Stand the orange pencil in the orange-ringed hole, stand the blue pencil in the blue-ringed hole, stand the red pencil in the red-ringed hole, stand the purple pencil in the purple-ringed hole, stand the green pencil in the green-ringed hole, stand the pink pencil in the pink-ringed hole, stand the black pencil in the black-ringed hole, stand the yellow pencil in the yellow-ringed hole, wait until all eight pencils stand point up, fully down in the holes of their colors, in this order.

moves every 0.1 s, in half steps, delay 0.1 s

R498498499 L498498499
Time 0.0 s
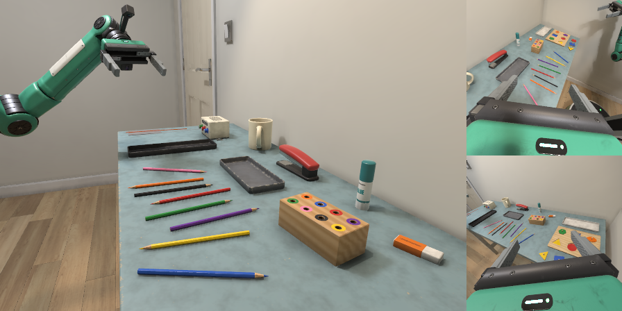C518 R485500259558536573579494439110e408562213 L446510438557548433424500435110e343541460

R506490493504496499500 L502502494505504495500
R518476486512490501500 L506506487515510490500
R528468481520484502500 L510510478528518483500
R533466478524480503500 L517514469538524475492
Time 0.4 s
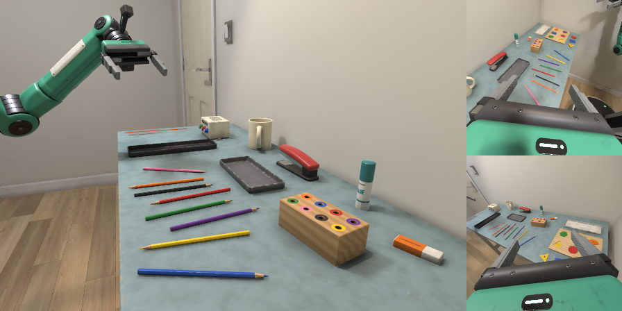C518 R487497257555533577582498443110e410560213 L447511436556550434421508439110e344541460

R529468479522482502500 L518522464547532472500
R521472483515488500500 L519524462553538467493
R511482491508494500500 L518526459555542466500
R503492497 L517526461557544466491
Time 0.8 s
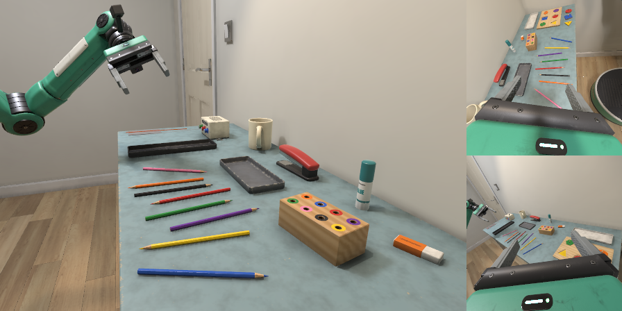C518 R493492253545522586588506453110e417557214 L452516429553560440415542468095e349539459

L516526465557546466500
L514526466555548467491
L512526466554550469500
L511526468554550469490
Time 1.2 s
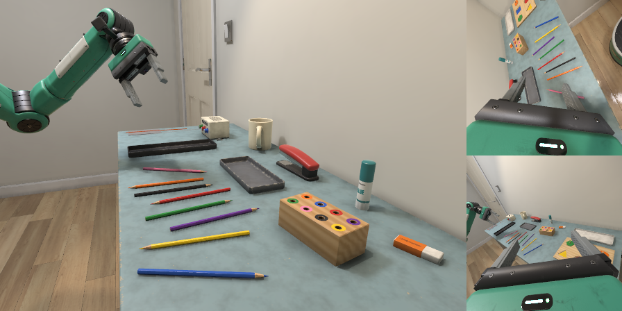C518 R493491253545522587588507453110e418556214 L456522421550571450426565518077e354538459

L509524469554552471500
L506524471553554473491
L505524474553556473500
L505526476551556475492
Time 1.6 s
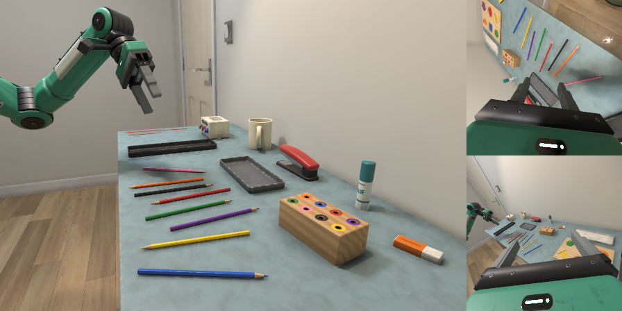C518 R493491253545522587588507453110e418557214 L458527415547579461456560567058e357535459

L504524478550556477500
L503524480552556479493
L502524480552558479500
L499522481551558481496
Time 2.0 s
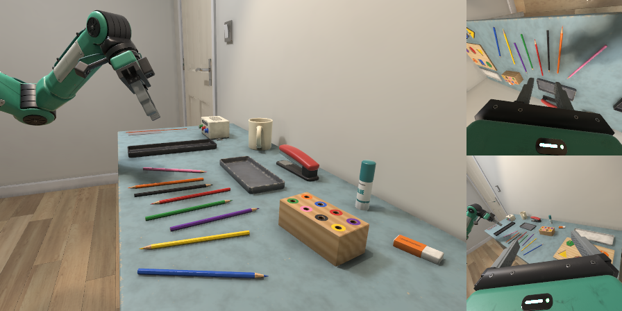C518 R493491253545522587588507453110e418557214 L459533410547584472497533595043e360533460

L499522483550558483500
L498522485550560485500
L497522487551560487500
L497522489551560487500
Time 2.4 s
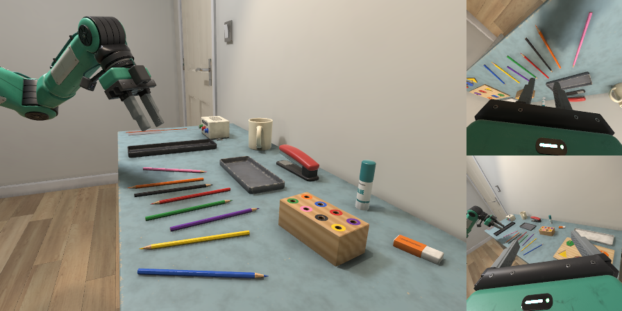C518 R493491253545522587588507453110e418557214 L460538407547587484540495591039e362529461

L496520491551562487500
L494520492551562489500
L493520494550560491500
L493520494550560493500
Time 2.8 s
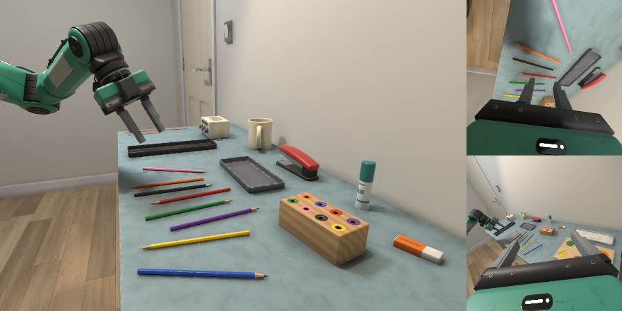C518 R493491253545522587588507453110e418557214 L459543405549587495573462557039e363525462

L493520494551562496500
L491518493551562496500
L491518495551562497500
L490518497552562498500
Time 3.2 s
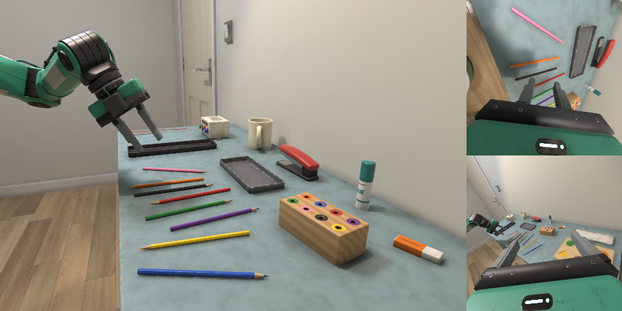C518 R493491253545522587588507453110e418557214 L458547403552585504585448504039e364521464

L490518499552560500500
L487516501551560502500
L487516501551560502500
L487516501551560504500
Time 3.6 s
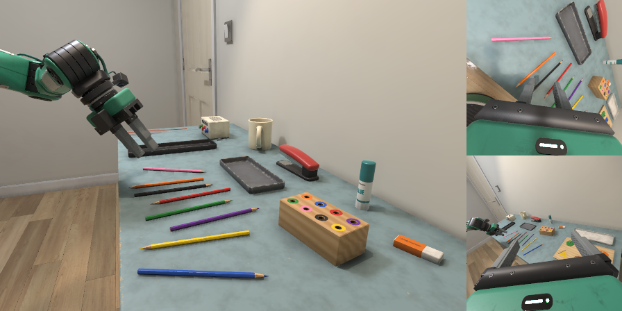C518 R493491253545522587588507453110e418557214 L457551403555583513575458449039e365516465

L487514503548554505500
L487512503543548504500
L489510503536542504500
L489508503530536504500
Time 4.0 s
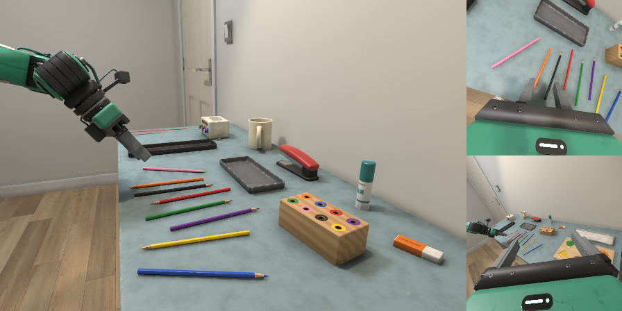C518 R493491253545522587588507453110e418557214 L454554403558579518550483415039e366512467

L493504502524526503500
L493504502518520501500
L496502501512512501500
hold
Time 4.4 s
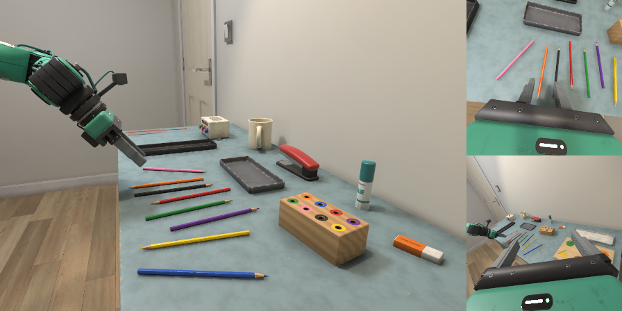C518 R493491253545522587588507453110e418557214 L453555404560577520533499406039e366509467

hold
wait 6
R496496501 L496498501
hold
hold
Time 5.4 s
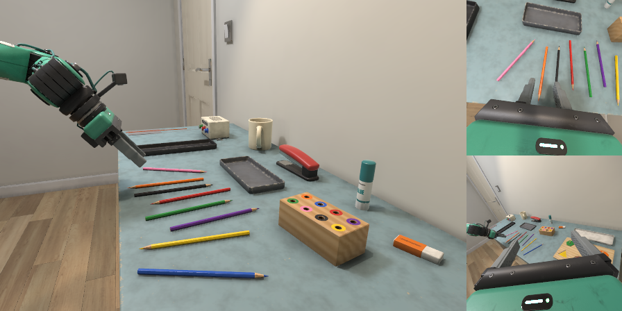C518 R493491253545522587588507453110e418557214 L453555404560577521533500405039e366509467

hold
L514506508500500500493
L531514515500500500488
L548524520
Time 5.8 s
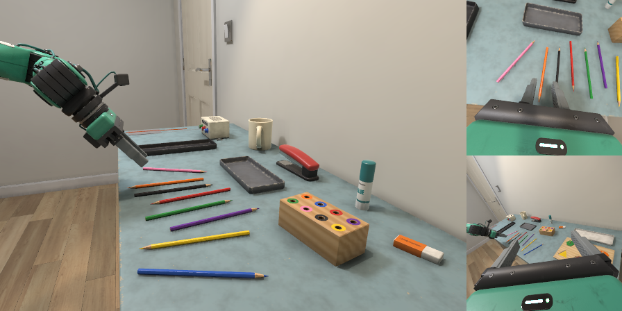C518 R493491253545522587588507453110e418556214 L455556405560577521533500406027e366509467

R498498501 L554530521500502500500
L550534520
L539534515
L526528511
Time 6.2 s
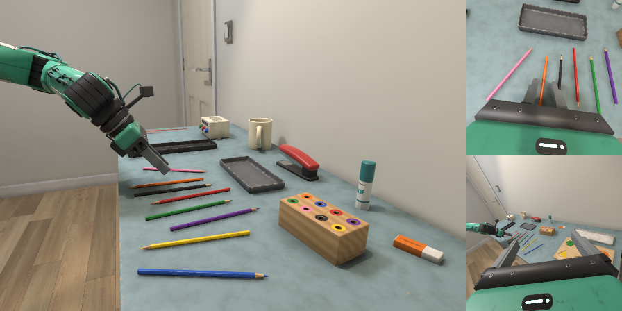C518 R493491253545522587588507453110e418556214 L466563409560578520532500405027e369511465

L517522507
L507512504
L502506501
L498502501
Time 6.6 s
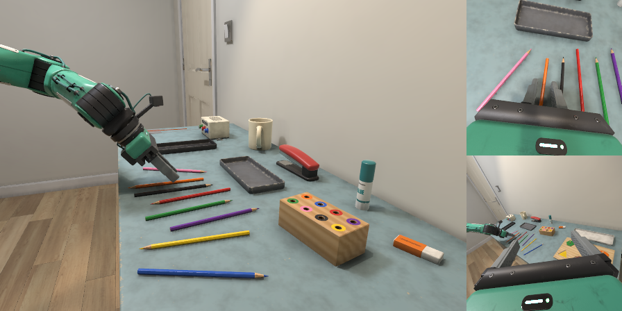C518 R493491253545522587588507453110e418557214 L469567410560577520532500405027e371513464

hold
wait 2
L498500499
L498502499
L498504499
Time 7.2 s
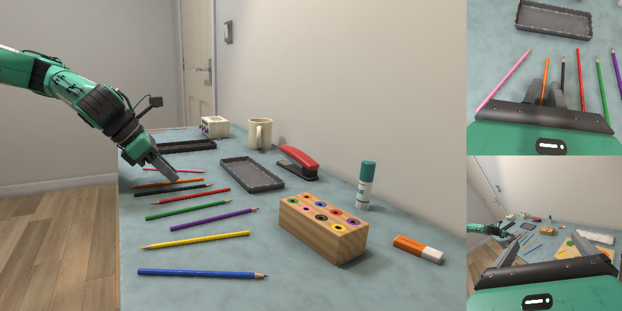C518 R493491253545522587588507453110e418557214 L469568410560577520532500405027e370513464

L498504501
L498504501
L498504501
L498504499
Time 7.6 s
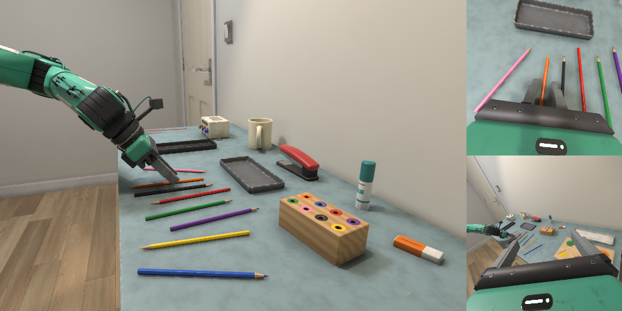C518 R493491253545522587588507453110e418557214 L469569410560577520532500405027e370514463

L498504499
L498506499
L498506501
L498504501
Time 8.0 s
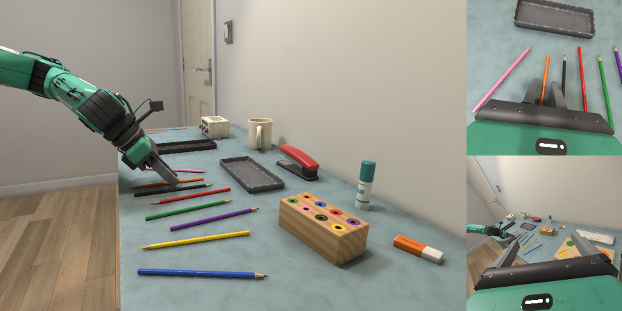C518 R493491253545522587588507453110e418557214 L469570410560577520532500405027e370515463

L498498501
hold
hold
hold
hold
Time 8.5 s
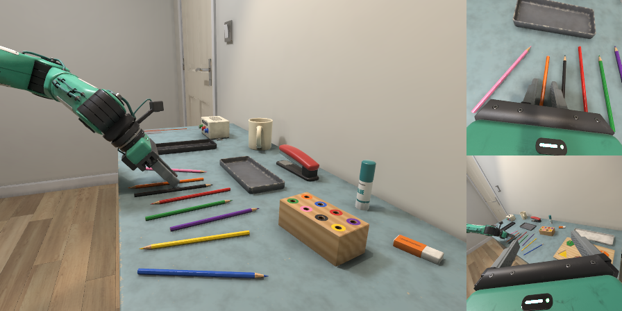C518 R493491253545522587588507453110e418557214 L469570410560577520532500405027e370515463

hold
L498498499500500500473
hold
hold
hold
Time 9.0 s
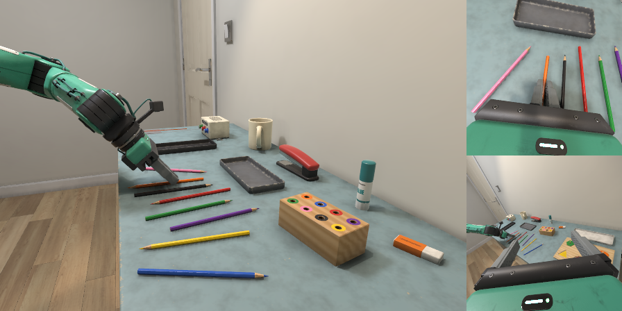C518 R493491253545522587588507453110e418557214 L469570410560577520532500405007e370515463

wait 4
L498478499
L502456499498498499500
L518436488489490495500
L534426476477482492500
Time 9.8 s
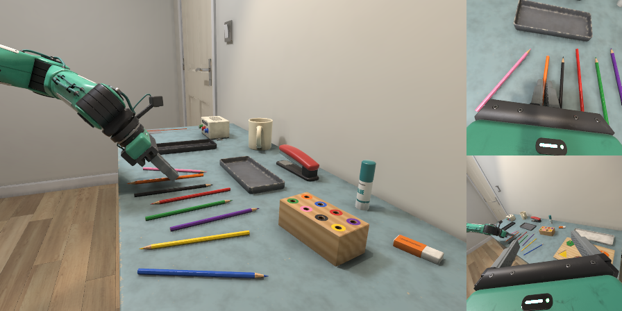C518 R493491253545522587588507453110e418556214 L470566410560577520532500405007e371513464

L551430464464468488500
L561442459452458487500
L560456456444452486500
L557464460440450485500
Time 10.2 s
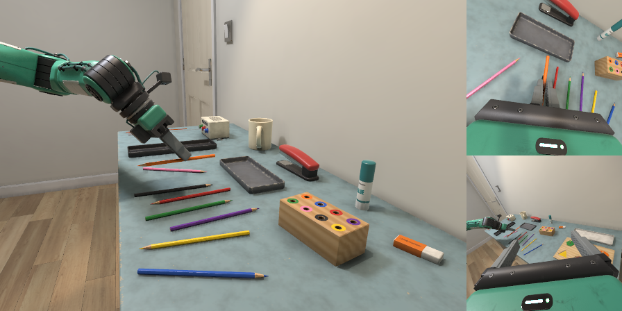C518 R493491253545522587588507453110e418557214 L479553403562577515550475417007e378513459

L552470463437450487500
L551472464437450489500
L549474466436450491500
L547476465438452493500
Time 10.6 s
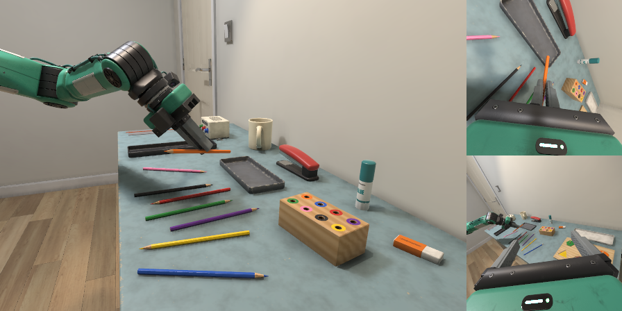C518 R493491253545522587588507453110e418556214 L491546395566575503570441459007e384521451

L546478467437452497500
L548478468434452498500
L548480468434452500500
L549480466433454502500
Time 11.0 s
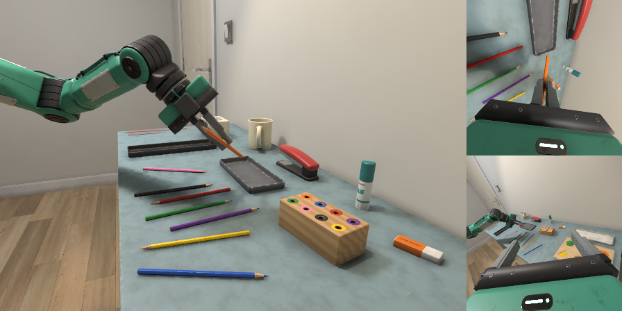C518 R493491253545522587588507453110e417556214 L502542388568573493573433515007e390528441

L549480464434454505500
L552480463434454506500
L557480460436456507500
L561480459440460508500
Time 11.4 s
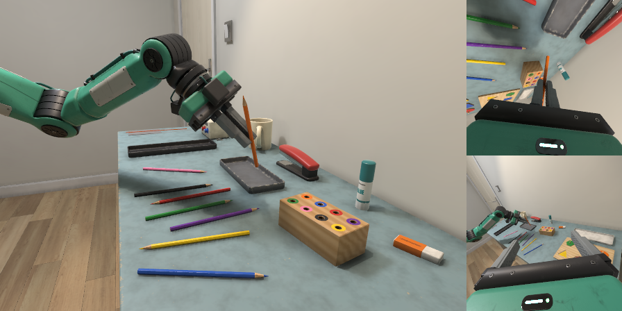C518 R493491253545522587588507453110e418556214 L513538381570569482560455566007e396535428

L562484457448468508500
L561488459456474509500
L553496465469480506500
L546500469481486503500
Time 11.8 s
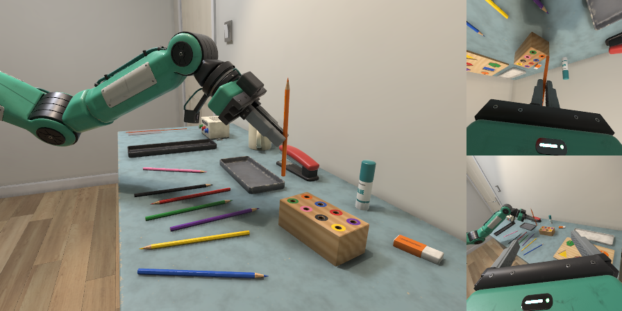C518 R493491253545522587588507453110e418556214 L526536372571565473543490590007e404534413

L533506480491494502500
L520510489498498501500
L507506496
hold
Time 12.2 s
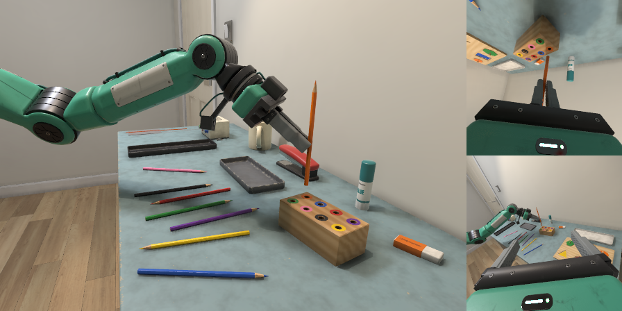C518 R493491253545522587588507453110e418556214 L534538367572564471537500593007e409531405

L498498501501500498500
L497498503
hold
hold
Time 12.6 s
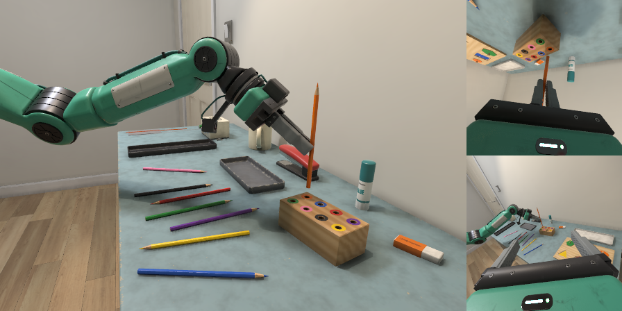C518 R493491253545522587588507453110e417556214 L535538367572563472537500593007e409531405

hold
hold
hold
L498496501
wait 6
L496500501
L495504503
L496508505
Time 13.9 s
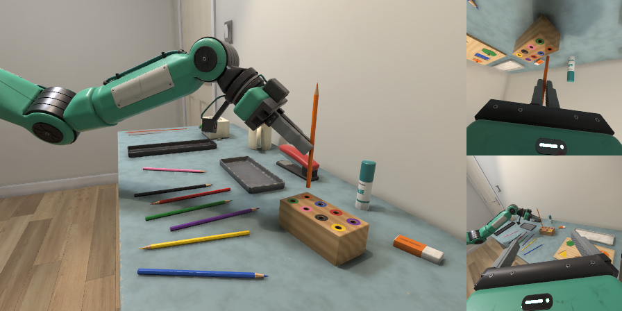C518 R493491253545522587588507453110e418556214 L535538367572563472537499593007e409531405

L497508503
L498508501
L498510501
L498510501
